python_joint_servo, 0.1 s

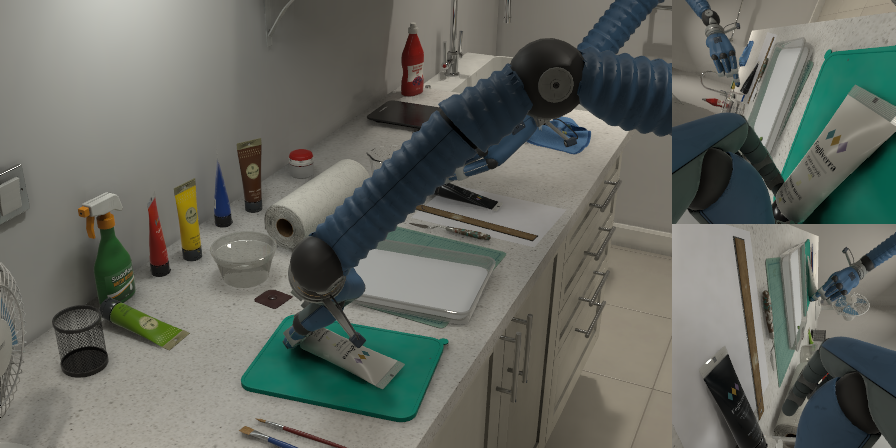R joints 110 36 34 101 -53 20 -87, 811 -176 78, 82 1 -57, -1 100 0, 40, tips 27 29 198, 27 121 200, 11 70 119, -18 64 107. L joints 109 24 -18 61 -111 66 3, 813 519 45, 57 -5 -82, 8 100 0, 18, tips 27 -44 198, 28 -104 200, 11 -72 101, -19 -69 90. Torso joints 367. Camera 106 1664 938, 43 -78 -45, -88 -47 -2
right.servo_j([1.920, 0.624, 0.594, 1.764, -0.924, 0.342, -1.522])
right.gripper.move(0.040)
right.move_thumb(0.027, 0.029, 0.198)
right.move_index(0.027, 0.121, 0.200)
right.move_middle(0.011, 0.070, 0.119)
right.move_ring(-0.018, 0.064, 0.107)
left.servo_j([1.902, 0.422, -0.308, 1.065, -1.945, 1.154, 0.056])
left.gripper.move(0.018)
left.move_thumb(0.027, -0.044, 0.198)
left.move_index(0.028, -0.104, 0.200)
left.move_middle(0.011, -0.072, 0.101)
left.move_ring(-0.019, -0.069, 0.090)
torso.move(0.367)

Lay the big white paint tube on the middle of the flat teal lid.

right.servo_j([1.885, 0.622, 0.615, 1.730, -0.953, 0.334, -1.507])
right.gripper.move(0.033)
right.move_thumb(0.027, 0.037, 0.198)
right.move_index(0.027, 0.115, 0.200)
right.move_middle(0.010, 0.070, 0.119)
left.servo_j([1.903, 0.422, -0.307, 1.067, -1.943, 1.153, 0.056])
left.gripper.move(0.003)
left.move_thumb(0.029, -0.064, 0.193)
left.move_index(0.031, -0.085, 0.195)
left.move_ring(-0.019, -0.069, 0.091)
